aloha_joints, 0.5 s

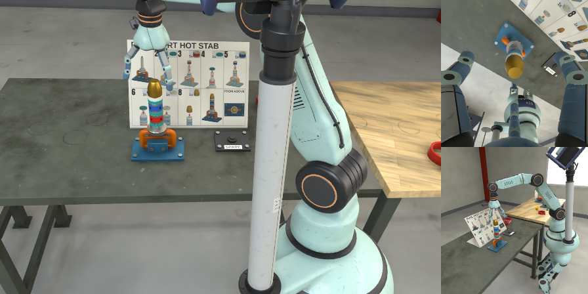R joints -21 24 71 -3 78 131, 514 194 290, 0 0 -100, -32 -95 0, 137, tips 0 -77 147, 66 38 148, -66 38 148. Torso joints 287. Base. Camera -403 528 849, 65 -40 -65, -49 -87 6
[-0.374, 0.421, 1.243, -0.050, 1.365, 2.282, 0.96, 0.000, -0.077, 0.147, 0.066, 0.038, 0.148, -0.066, 0.038, 0.148, 0.287, 0.000, 0.000, 0.000]

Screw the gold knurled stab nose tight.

[-0.385, 0.252, 1.353, -0.051, 1.427, 2.290, 1.00, 0.000, -0.082, 0.147, 0.071, 0.041, 0.147, -0.071, 0.041, 0.147, 0.287, 0.000, 0.000, 0.000]
